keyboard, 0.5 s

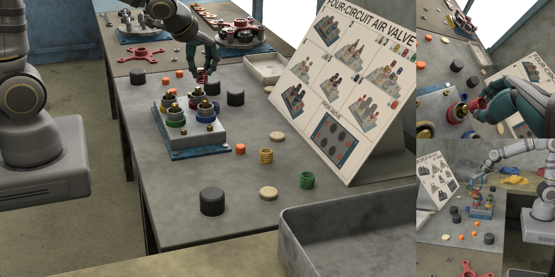R -23 429 1094, 1 100 -1, 79 0 62, 22, tips 13 20 104, 20 55 105, 5 54 105. Base. Camera 562, -1 49 87, 100 2 0

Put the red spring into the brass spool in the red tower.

> a6 f5 w1 q3 x14 thumb 0 -2 0 index 0 2 1 middle 1 1 1
